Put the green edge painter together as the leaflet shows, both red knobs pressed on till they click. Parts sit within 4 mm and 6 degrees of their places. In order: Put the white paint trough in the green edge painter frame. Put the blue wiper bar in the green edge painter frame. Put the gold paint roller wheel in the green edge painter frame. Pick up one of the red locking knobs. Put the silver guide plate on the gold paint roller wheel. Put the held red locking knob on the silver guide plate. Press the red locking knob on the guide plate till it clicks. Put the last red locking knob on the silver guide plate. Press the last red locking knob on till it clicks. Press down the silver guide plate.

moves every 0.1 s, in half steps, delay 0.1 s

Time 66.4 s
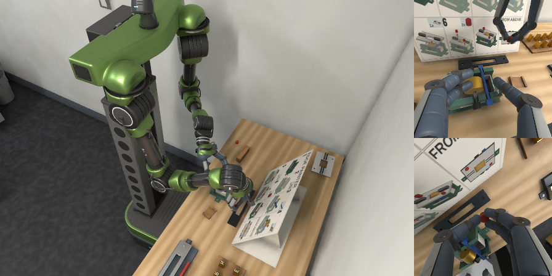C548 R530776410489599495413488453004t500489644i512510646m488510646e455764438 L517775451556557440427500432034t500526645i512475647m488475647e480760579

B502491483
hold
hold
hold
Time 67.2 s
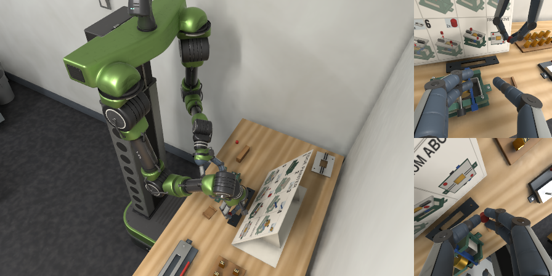C548 R527776405489599495411488456004t500489644i512510646m488510646e453764435 L515775447554558439425500433034t500526645i512475647m488475647e481760576

L557490532503476516500
L575488540501468520500
L585486546502464524500
L591486548502460524500
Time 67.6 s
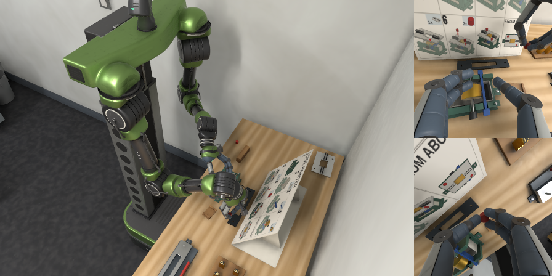C548 R527776405489599495411488456004t500489644i512510646m488510646e453764435 L526774453557564448437493422034t500526645i512475647m488475647e475760574

L594484552502460524500
L593484554500460523500
L595482554499460525500
L593482555499460525500
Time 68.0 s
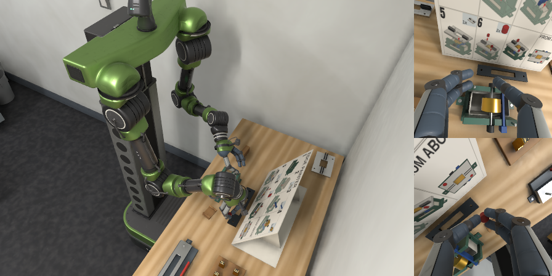C548 R527776405489599495411488456004t500489644i512510646m488510646e453764435 L542772462557573462458485410034t500526645i512475647m488475647e471762566

L593480555499460525500
L592478557502460524500
L591476559502458524500
L590474561502458524500
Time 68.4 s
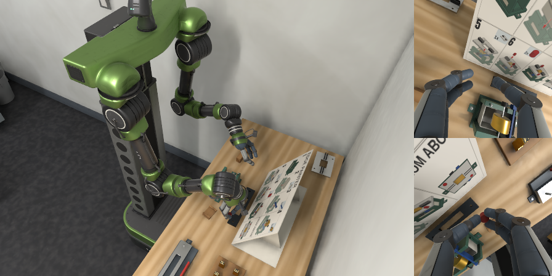C548 R527776405489599495411488456004t500489644i512510646m488510646e453764435 L558768472552581474483480403034t500526645i512475647m488475647e474765554

L589474560502458524500
L589474560502460524500
L592476557500460523500
L598480553501458522500
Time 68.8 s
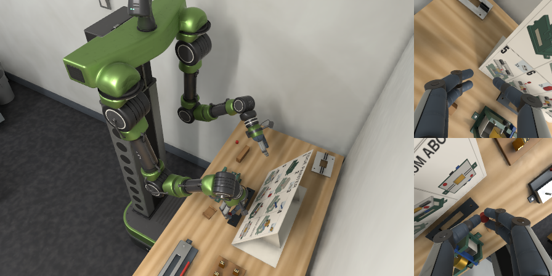C548 R527776405489599495411488456004t500489644i512510646m488510646e453764435 L574764483544589486509480402034t500526645i512475647m488475647e485766544

L604488549502458522500
L607492544502458522500
L611498539502460524500
L615504536502460522500
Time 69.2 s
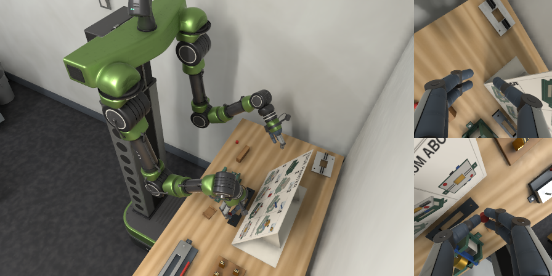C548 R527776405489599495411488456004t500489644i512510646m488510646e453764435 L592763490534594496535484408034t500526645i512475647m488475647e503765536

L619508531501458522500
L620512527501458522500
L621514525501458522500
L620518521501458522500
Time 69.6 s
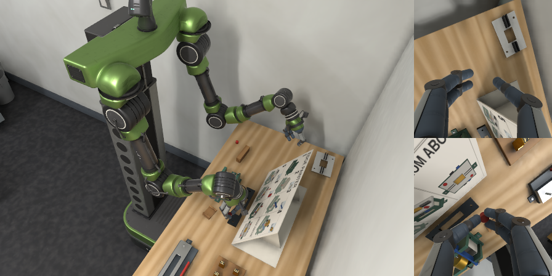C548 R527776405489599495411488456004t500489644i512510646m488510646e453764435 L609765495522598503556490417034t500526645i512475647m488475647e517761532

L622520517499460521500
L624522511499460521500
L626526510499458519500
L626528506499458519500
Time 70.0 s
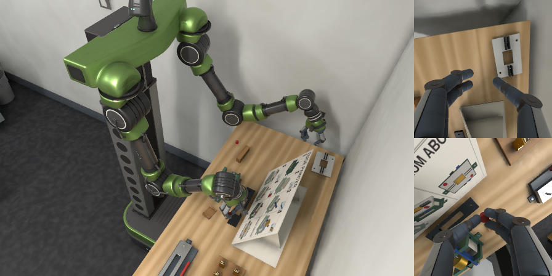C548 R527776405489599495411488456004t500489644i512510646m488510646e453764435 L633770498505600506577500436034t500526645i512475647m488475647e540749527

L619534506499460519500
L609536504498464516500
L582538503498474512500
L553538500498482506500
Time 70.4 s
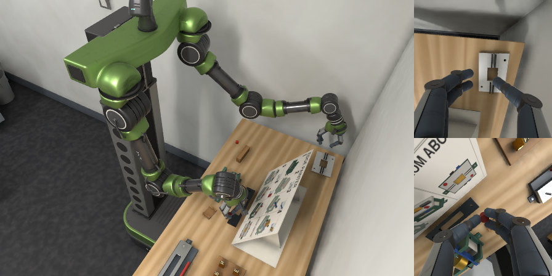C548 R527776405489599495411488456004t500489644i512510646m488510646e453764435 L652776499492600505588509454034t500526645i512475647m488475647e557733525

L523536500
L506530500
L500520500
L498514499
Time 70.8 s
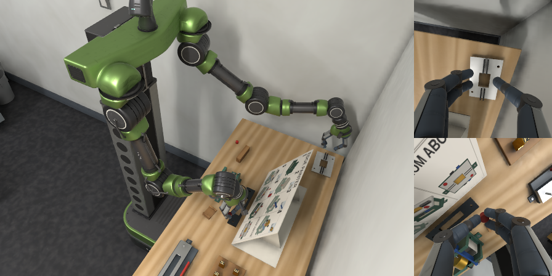C548 R527776406489599495411488456004t500489644i512510646m488510646e452764435 L655781499491600504590510457034t500526645i512475647m488475647e560730525

L498508499
hold
hold
hold
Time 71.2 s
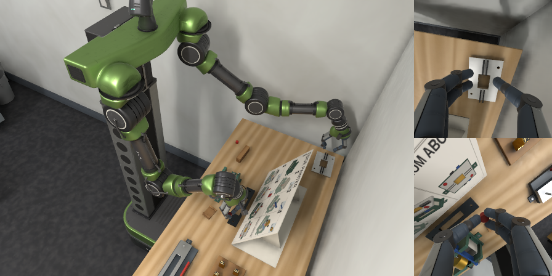C548 R527776406489599495411488456004t500489644i512510646m488510646e453764435 L655783499492600504590509457034t500526645i512475647m488475647e560730525

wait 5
L496512499
L494528498
L493544495499500502500
L493550495
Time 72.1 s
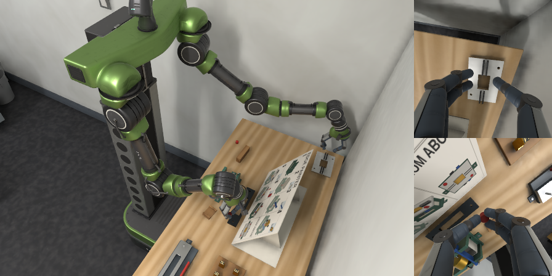C548 R527776406489599495411488456004t500489644i512510646m488510646e453764435 L655785499492600504590509457034t500526645i512475647m488475647e560731525

L495548496
L494544498
L496534500
L496528500t500496500i500504500m500504500
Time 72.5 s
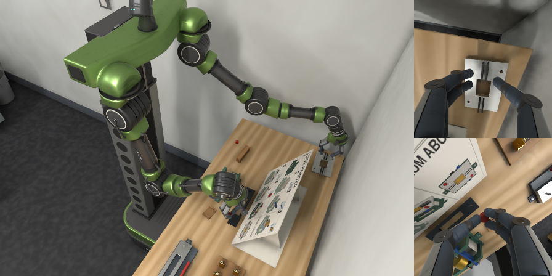C548 R527776406489599495411488456004t500489644i512510646m488510646e453764435 L654793498491599504590510457034t500526645i512475647m488475647e560730524

L497520501t500495500i500505500m500505500
L498512499t500495500i500505500m500505500
L497506501t500495500i500505500m500505500
Lt500495500i500505500m500505500
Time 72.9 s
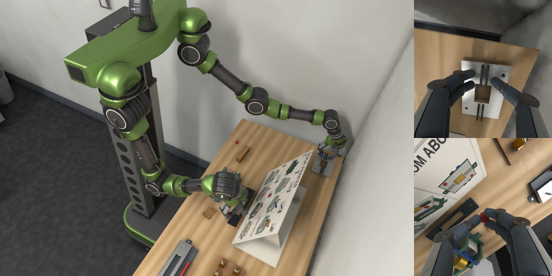C548 R527776406489599495411488456004t500489644i512510646m488510646e453764435 L654798498491599504590510457024t500521645i512480647m488480647e560730524

Lt500495500i500505500m500505500
Lt500495500i500505500m500505500
Lt500495500i500505500m500505500
Lt500501500i500505500m500505500
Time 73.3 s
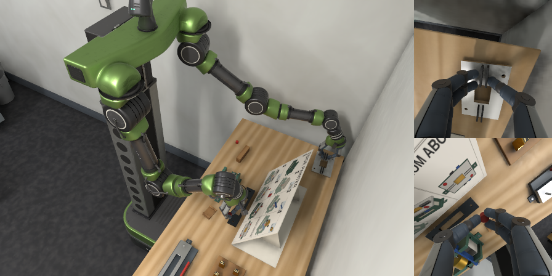C548 R527776406489599495411488456004t500489644i512510646m488510646e453764435 L654798498491600504590510457013t500516645i512485647m488485647e560730524

Rm500488494 Lt500499500i500501500m500501500
Lt500484493i500512495m500512495
Lt500470483i500522489m500522489
Rt500513494i500490496m500490496 L498498499t500462473i500530482m500530482
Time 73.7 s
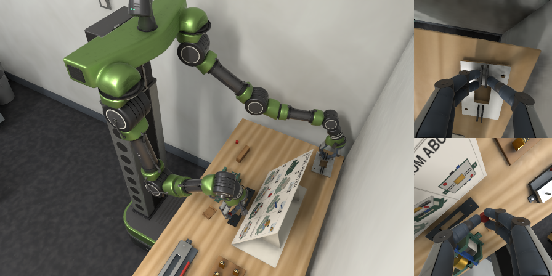C548 R527776406489599495411488456004t500489644i512510646m488509646e453764435 L654798499491600504590510457010t500514645i512487647m488487647e560730524

Lt500464475
Li500531483m500530483
hold
hold
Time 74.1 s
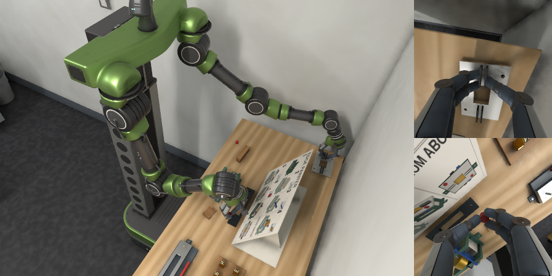C548 R527776406489599495411488456004t500489644i512510646m488510646e453764435 L654798498491599504590510457007t500512644i512488646m488488646e560730524

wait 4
L498474499
L497450501
L494422504498504499500
L488406510497510501500
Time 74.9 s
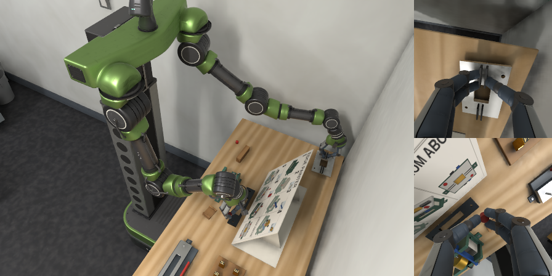C548 R527776406489599495411488456004t500489644i512510646m488510646e453764435 L654795498491599504590510457007t500512644i512488646m488488646e560731524

L476392525497520503500t500466477i500531482m500531482
L464392540496530505500
L444420558497538503500
L429456570500540500500
